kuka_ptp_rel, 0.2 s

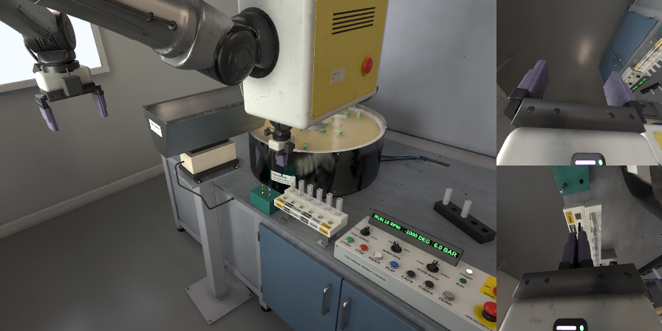R joints 20 49 -68 117 36 -79 -112, 293 -222 256, 0 0 -100, -5 -100 0, 4. L joints 10 117 -19 132 106 -67 32, 313 438 634, 0 0 -100, 0 -100 0, 94. Torso joints 605. Base. Camera -438 622 858, 65 -59 -48, -69 -72 -6

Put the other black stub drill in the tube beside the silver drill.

R: PTP_REL {A1 -5.24, A2 4.17, A3 -2.03, A4 6.38, A5 -5.52, A6 1.22, A7 4.52}
R: GRIP(0.4)
